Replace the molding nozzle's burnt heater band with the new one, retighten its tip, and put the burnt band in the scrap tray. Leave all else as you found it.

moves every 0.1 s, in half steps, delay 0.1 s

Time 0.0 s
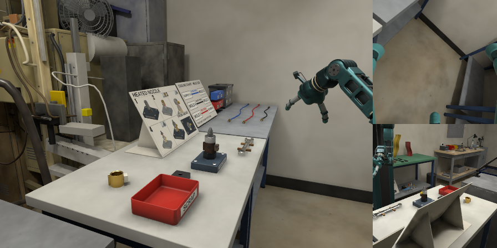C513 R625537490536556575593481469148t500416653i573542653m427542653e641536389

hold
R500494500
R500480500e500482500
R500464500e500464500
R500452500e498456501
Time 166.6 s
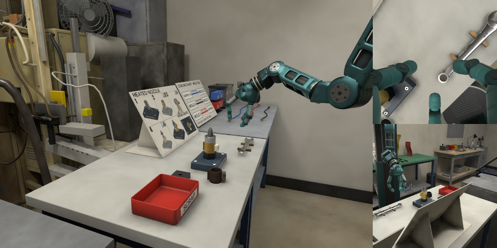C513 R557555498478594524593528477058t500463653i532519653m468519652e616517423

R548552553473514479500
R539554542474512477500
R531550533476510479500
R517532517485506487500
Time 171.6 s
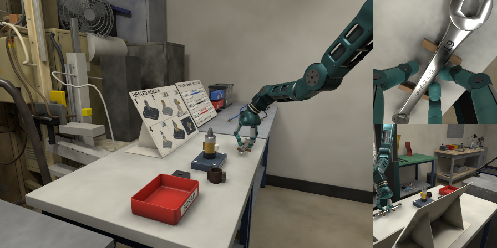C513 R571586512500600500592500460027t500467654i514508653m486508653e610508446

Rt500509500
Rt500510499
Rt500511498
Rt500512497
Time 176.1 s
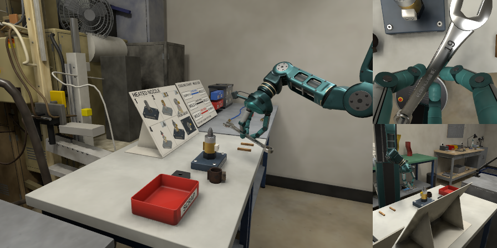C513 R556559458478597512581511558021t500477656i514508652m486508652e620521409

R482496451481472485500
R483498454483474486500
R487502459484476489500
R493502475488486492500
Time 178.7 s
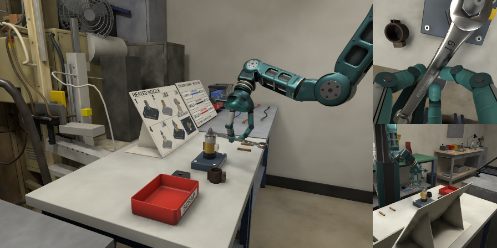C513 R542559450492600495567509574021t500477656i514508652m486508652e605515420

hold
hold
R492498494500510500500
R486498485500518500500
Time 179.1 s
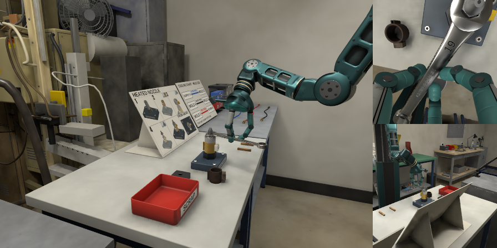C513 R542559450492600495567509574021t500477656i514508652m486508652e605515420

R482498480500524500500
R479500478502530501500i499500500m501500500
R474500477501532503500
R473500479499532502500m502499500
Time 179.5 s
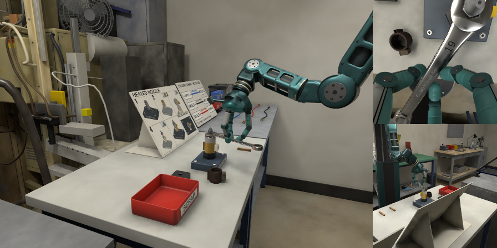C513 R539559446492600496579509561021t500477656i515509652m485508652e606516416

R472498481500530500500i498499500m504498500
R470498484502530501500m505497500
R467498484501530503500m506497499
R466498486501530503500
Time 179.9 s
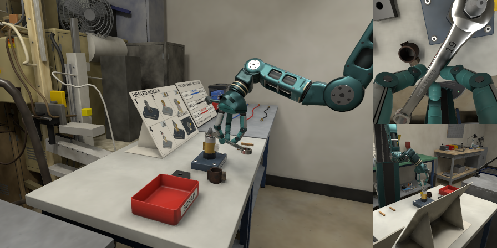C513 R534559443491600498591509542022t500477656i515509653m485509654e607517412

R465498488501530503500
R461498490501530503500
R460498492501528503500
R459498493501528503500
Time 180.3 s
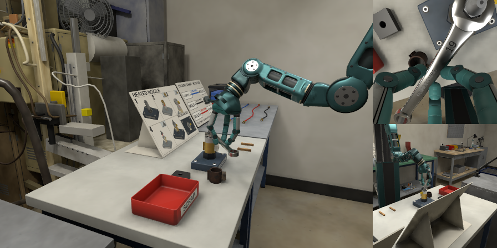C513 R529559440491600500598509520022t500477656i516509653m485508654e606518410

R455498495501528503500
R452498499501526503500
R454498500502522504500
R457498502502518504500i499499500m504498499
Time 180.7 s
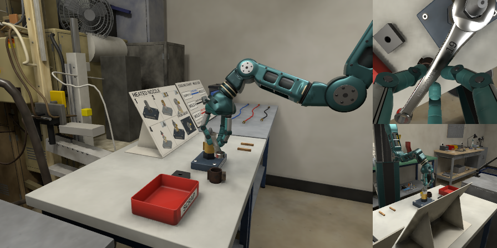C513 R524559439492600501600508501022t500478656i516509653m485509655e603517409

R463496501
R469496503501504506500
hold
hold
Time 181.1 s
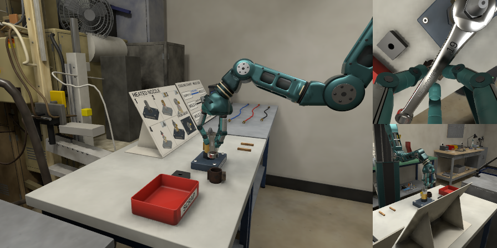C513 R522559439493600503599507492024t500479655i518510654m483510656e601516409

R479496502501498506500
R487496501
R493498500501496503500
R500498500501496503500
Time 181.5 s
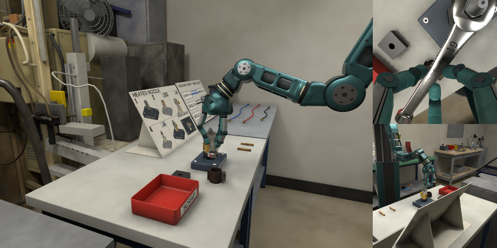C513 R522559439492600503599508493024t500479655i518510654m483510656e602517409

R506498499501496503500
R508498498501496503500m505497498
R508498498m504498498
R506500499500498500500i499499500m503498499
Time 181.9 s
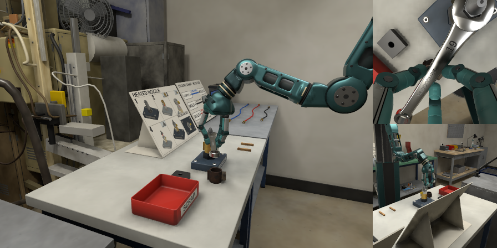C513 R523559439491600503599509496024t500478656i517510654m484509656e604517408

hold
hold
hold
hold
R501498498
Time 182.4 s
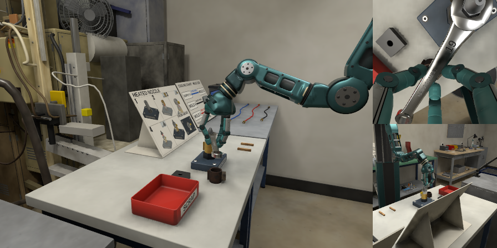C513 R524559439491600503600509497024t500478656i517510655m483510656e605518408

R503498499
R503498499
hold
hold
R503498492
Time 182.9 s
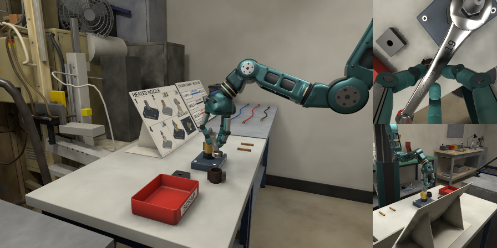C513 R524559439491600503600509497024t500478656i517510655m483510656e605518408

R505498486
hold
hold
hold
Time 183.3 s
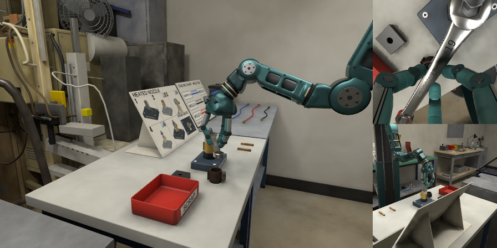C513 R525559437491600503600509497024t500478656i517510655m483510656e606518407

R504500488
R505500475
R509498465
R508496464
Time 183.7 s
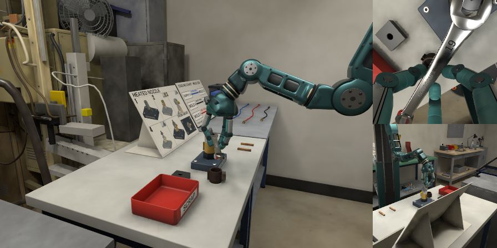C513 R525559434491600503600509497024t500478656i517510655m483510656e607518406

R506498477
hold
hold
hold
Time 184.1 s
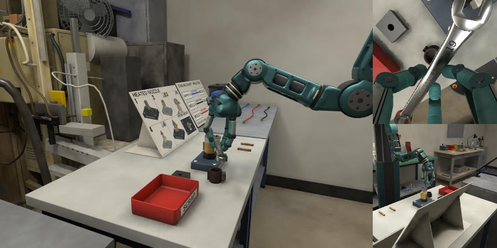C513 R527559430491600503600509497024t500478656i518510655m483510656e609519404

hold
R524500514505504506500
R547502530511506512500
R565506550516510519500
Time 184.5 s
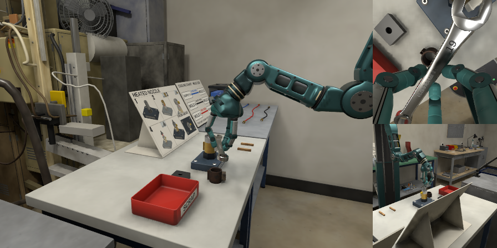C513 R529559433488599506599512495024t500478656i518510655m483510656e611520403

R570508568520512521500
R569514579520512521500
R563516585516512519500
R559518587513512516500
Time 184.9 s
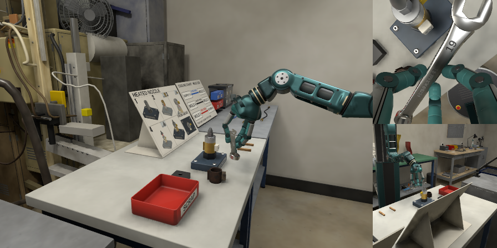C513 R543561448474595519595528490024t500478656i518510655m483510656e627522397

R556518587511512512500
R555520589506512509500
R551522591499512504500
R549522595496512499500
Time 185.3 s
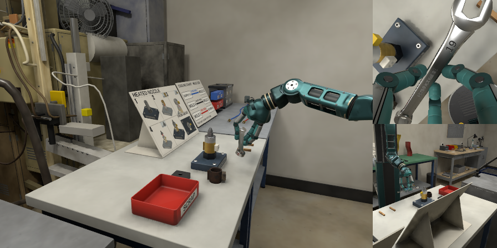C513 R555565467468591527591537483024t500478656i518510655m483510656e630522395

R546524595492510494500
R542526594488510489500
R538528597486512485500
R533532596483512483500
